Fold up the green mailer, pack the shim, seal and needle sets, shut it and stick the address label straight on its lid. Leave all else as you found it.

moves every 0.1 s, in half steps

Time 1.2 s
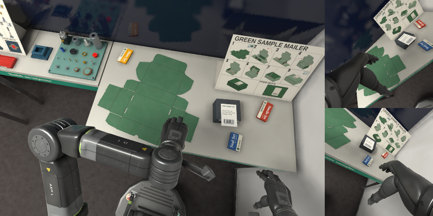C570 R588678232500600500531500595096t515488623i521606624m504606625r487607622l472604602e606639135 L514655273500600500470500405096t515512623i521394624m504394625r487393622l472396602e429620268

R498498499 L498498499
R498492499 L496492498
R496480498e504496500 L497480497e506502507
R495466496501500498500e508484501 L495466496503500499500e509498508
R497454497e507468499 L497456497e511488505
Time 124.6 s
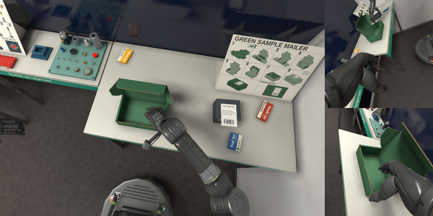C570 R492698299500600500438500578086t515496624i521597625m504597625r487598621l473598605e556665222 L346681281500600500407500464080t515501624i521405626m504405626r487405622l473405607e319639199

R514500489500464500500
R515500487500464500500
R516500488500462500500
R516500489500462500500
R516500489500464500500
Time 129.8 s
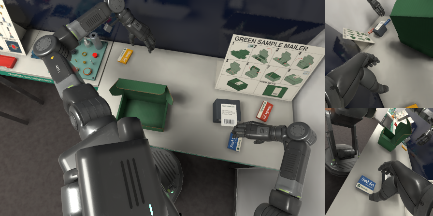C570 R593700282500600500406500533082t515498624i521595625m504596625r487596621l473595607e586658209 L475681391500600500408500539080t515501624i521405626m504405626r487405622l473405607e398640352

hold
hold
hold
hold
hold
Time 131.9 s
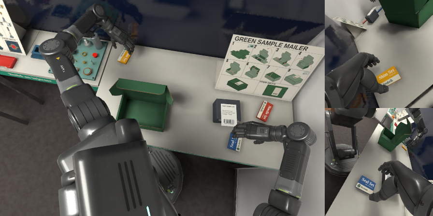C570 R593700282500600500406500533082t515498624i521595625m504596625r487596621l473595607e586658209 L445710410500600500408500539080t515501624i521405626m504405626r487405622l473405607e401644352

R497580492 L496550498
R498594490 L498556499
R499582493 L501544498
R500570496 L502536496
R499552497 L502530496
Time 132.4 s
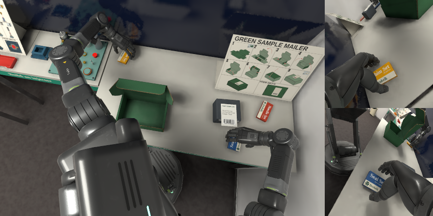C570 R593721281500600499405500533082t515498624i521595625m504596625r487596621l473595607e582667210 L445722410500600500408500539080t515501624i521405626m504405626r487405622l473405607e405653352

R499528497 L499518497
R501508498
hold
Rt500503500i500496500m500497500r500497500l499497501 Lt500497500i500502500m500502500r500502500l500503501
Rt500505500i500494500m500495500r500495500l499495502 Lt500495500i500504500m500505500r500504500l500505502
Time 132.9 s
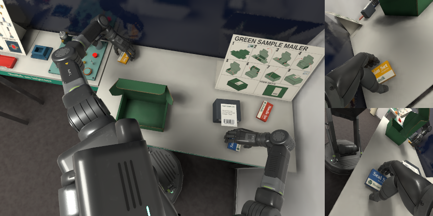C570 R593725281500600499406500533078t515500624i521593625m504594625r487594621l473592608e581668210 L445725410500600500408500539078t515499624i521406626m504406626r487406622l473408608e406655352

Rt500505500i500494500m500495500r500495500l499494502 Lt500495500r500504500l500505502
Rt500505500i500494500m500495500r500495500l500496500 Lt500495500i500504500m500505500r500504500l499504500
Rt500505500i500494500m500495500r500495500l500498500 Lt500495500i500504500m500505500r500504500
Rt500505500i500494500m500495500r500495500l499501499 Lt500495500i500504500m500505500r500504500l500503500
Rt500505500i500494500m500495500r500495500 Lt500495500i500504500m500505500r500505500l500505500
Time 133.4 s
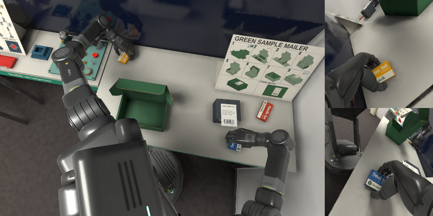C570 R593725281500600500406500533062t515508624i521583625m504586625r487586621l473583611e581668210 L445725410500600500408500539063t515491624i521413626m504415626r487413622l473415609e406655352

Rt500505500i500495500m500495500r500495500l499503498 L501498498t500495500i500504500m500505500r500505500
Rt500505500i500495500m500495500r500495500l499503498 Lt500496500i500504500m500505500r500505500l500504500
Rt500499500i500499500m500495500r500495500l499508498 Lt500496500i500504500m500505500r500505500l500504500
Rt500499500m500495500r500495500 Lt500501500i500504500m500505500r500505500l500504500
Rt500503500i500499500m499500500r500494500 Li500505500m500500499r500505500l500504500
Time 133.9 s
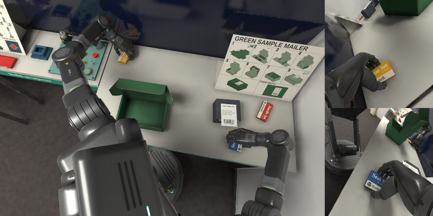C570 R593725281500600500406500533056t515509624i521580625m504580625r487580621l473588610e581668210 L445725410500600500408500539054t515488624i521418626m504420626r487419622l473422609e406655352

Rt500510500i500496500r500496500 Li500505500r500505500l500504500
Rt501517499i500493500m500499500r500499500 Li500505500m500499500r500502500l500504500
Ri500493499m501497499r500498500l500499500 Lt500496500i500501500m500501500l500499500
Rt500515498i500491499m501496499 Lt500489499i500502499m500503500r500501500l500498500
Rt500515498m500495499 Lt501483498i500505499m500504499r500502499
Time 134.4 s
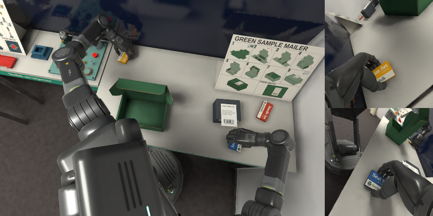C570 R593725281500600500406500533053t516512624i521579625m504580625r487579622l472589609e581668210 L445725410500600500408500539052t516488624i521421625m504421625r487422622l473424609e406655352

Rr501496499l500498500 Li500507499m500504499
Lt500485498i500509499m500505499l500502500
Lt500485499
R499496497 L499494497
R499486497m500497499r500497500l500499500 L499482497
R501472498 L499470497
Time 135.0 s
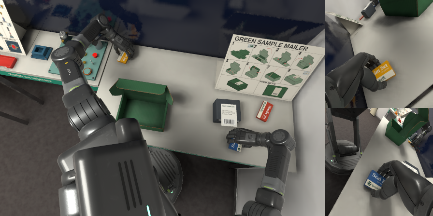C570 R592723281500600499405500533053t516512624i521579625m504579625r488579621l473587609e581668210 L444723410500600500408500539051t516487624i521421625m504421625r487422621l473426609e406655352

R501458498 L501456498
R501452498l500499500e513478490 L501448498e486462503
R502448496 L499444497e485456504
R501446498 L499444497
R501446498 L500446496
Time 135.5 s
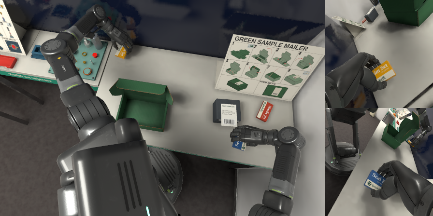C570 R593712281500600500405500533053t516512624i521579625m504580625r487579622l473585609e584662208 L444712410500600500408500539051t516487625i521421625m504421625r487422621l473426609e401645353

R499448497t499515498l500499500 L500446496
R499448497 L502446496t499485498
R501450498 L502448496
R501468498 L499466497
L499486497
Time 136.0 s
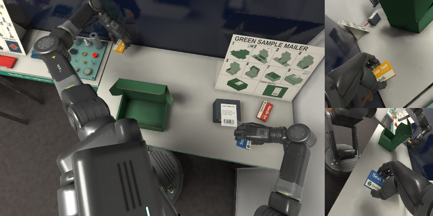C570 R593699281500600500406500533053t515512624i521579625m504580625r487579622l473584609e586658207 L445700410500600500408500539051t515487624i521422625m504421625r487422621l473426609e399640352

Rl500499500
hold
L504496495
L529492484
L555488474
L570486470e501492503
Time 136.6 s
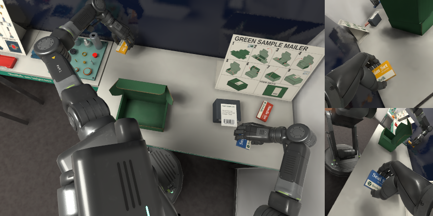C570 R593700281500600499406500533053t515512624i521579625m504580625r487579622l473583609e586658207 L449699409500600500408500539051t515487624i521422625m504421625r487422621l473426609e399641352

L567486472e504482506
L541490481e504486506
Le500496500
hold
R499496497
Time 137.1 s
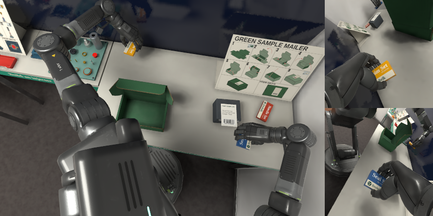C570 R593700281500600499405500533053t515512624i521579625m504580625r487579622l473583609e586658207 L460697404500600500408500539051t515487624i521422625m504421625r487422621l473426609e399638353

hold
B500496506
B500489516
B501480528
B502472538
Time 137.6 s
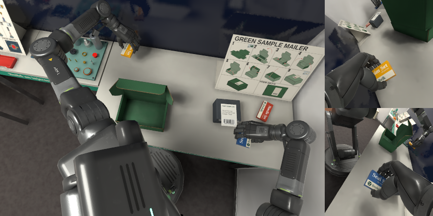C570 R593699283500600499404500528053t515512624i521579625m504580625r487579622l473583609e590658209 L455698401500600500406500535051t515487624i521422625m504421625r487422621l473426609e397639346

B502464548
B503458557
B504453565
B504450571
B505446576
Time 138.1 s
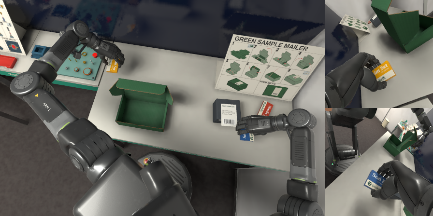C570 R596699289500600500400500510053t515512624i521579625m504580625r487579622l473583609e610658217 L438697378500600500401500517051t515487624i521422625m504421625r487422621l473426609e391639309

B505444578
B505444578
B505444578
B505446575
B505450570
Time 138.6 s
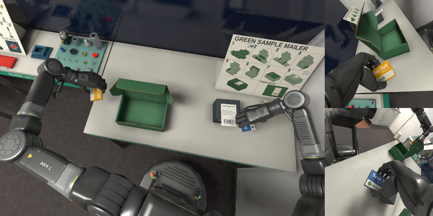C570 R598699300500600500402500480053t515512624i521579625m504580625r487579622l473583609e631658236 L421697339500600500401500487051t515487624i521422625m504421625r487422621l473426609e396639260

B504453566
B503459558
B502465549
B502472539
B501479529
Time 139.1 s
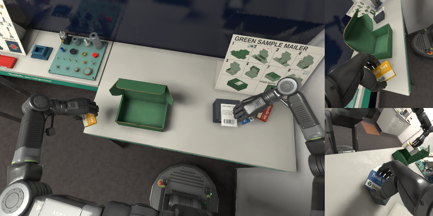C570 R597700309500600500409500459053t515512624i521579625m504580625r487579622l473583609e643658252 L415697308500600500406500466051t515487624i521422625m504421625r487422621l473426609e407638227

B500487517
B500495507
hold
hold
hold
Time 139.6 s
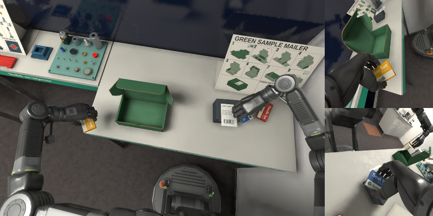C570 R596700311500600499411500455053t515512624i521579625m504580625r487579622l473583609e644658255 L415698302500600500408500462051t515487624i521422625m504421625r487422621l473426609e410638223

hold
hold
hold
hold
hold
